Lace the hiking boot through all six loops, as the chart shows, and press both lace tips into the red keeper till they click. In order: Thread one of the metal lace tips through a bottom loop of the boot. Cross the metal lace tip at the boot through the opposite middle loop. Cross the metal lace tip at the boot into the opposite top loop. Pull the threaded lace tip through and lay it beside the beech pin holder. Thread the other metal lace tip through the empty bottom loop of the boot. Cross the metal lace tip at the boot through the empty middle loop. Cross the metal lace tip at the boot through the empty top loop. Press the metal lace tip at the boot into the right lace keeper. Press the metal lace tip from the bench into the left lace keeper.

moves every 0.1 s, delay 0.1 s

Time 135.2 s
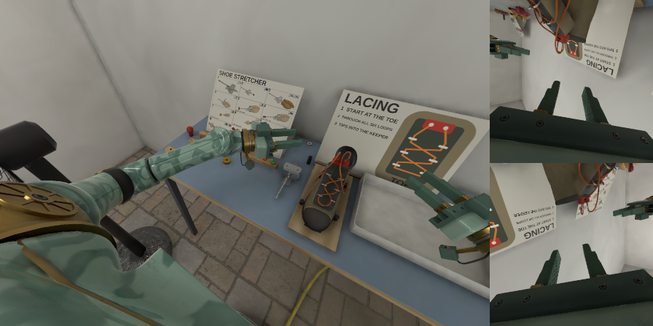C547 R599587319467501594405500467040e609596196 L537589356599500514486500599040e420595316

L500499500
R501500499
hold
hold
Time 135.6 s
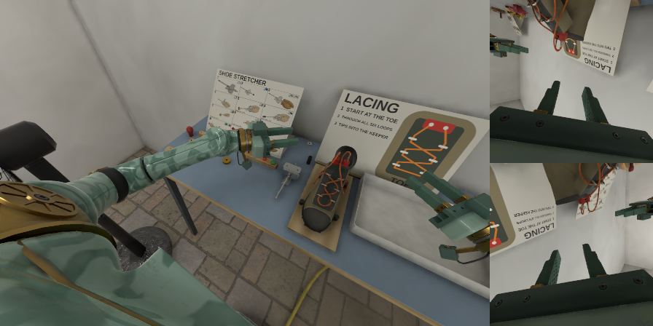C547 R599587319467501594405500467040e609597196 L536588356599500514486500599040e417594316

hold
hold
hold
hold
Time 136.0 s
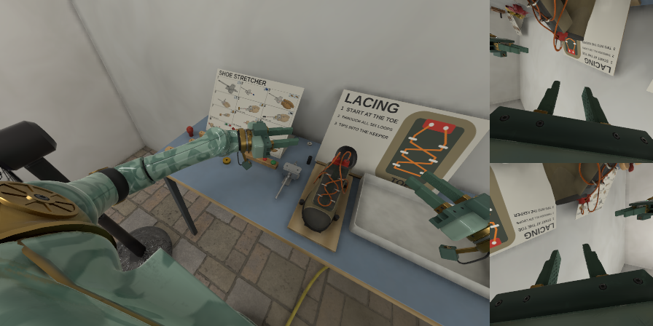C547 R599588319467501595405500467040e609597196 L536588356599500514486500599040e417594316

hold
hold
hold
hold
